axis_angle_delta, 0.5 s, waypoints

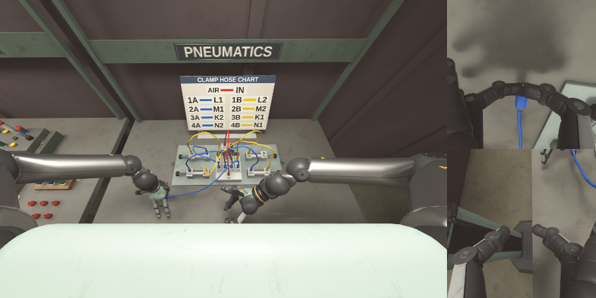R 226 -16 193, -28 69 -67, 95 9 -31, 30, tips 0 -25 145, 23 101 131, 0 23 146, -23 38 147. L 330 293 33, -4 -7 -100, 100 7 -5, 0, tips 0 10 128, 23 -90 139, 0 -6 130, -23 -90 139. Base. Head 0 57. Camera 124 1 817, 54 0 -84, 0 -100 0

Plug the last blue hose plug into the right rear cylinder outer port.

right position: 0.0 7.0 -1.0; gripper: 3.1; thumb: 0.0 0.0 0.0; index: 0.0 0.3 -0.3; middle: 0.0 -0.1 0.0; ring: 0.0 0.0 0.0
left position: -7.0 -7.0 2.0; rotation: -0.86 -0.28 0.42 13.8; thumb: 0.0 -0.1 -0.1; index: 0.0 -0.6 -0.5; middle: 0.0 0.3 -0.2; ring: 0.0 -0.2 -0.2
base: 0.0 0.0 0.0
